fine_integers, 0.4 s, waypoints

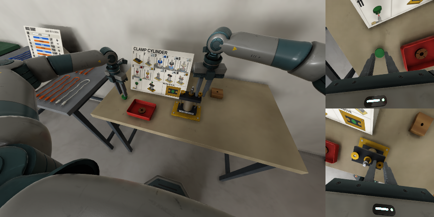R 602 -55 171, 0 0 -100, 19 -98 0, 25. L 595 438 54, -1 -1 -100, -23 -97 1, 35. Base. Head 16 51. Camera 130 22 587, 60 17 -78, 27 -96 0
60161,-5456,17146,31244,2951,31,2538,59504,43798,5422,31135,-3650,-80,3550,0,0,0,2729,8914

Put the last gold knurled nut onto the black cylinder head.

60168,-5425,16628,31245,2951,24,0,59467,43837,5366,31133,-3648,-79,3550,-2,3,3,2594,8835
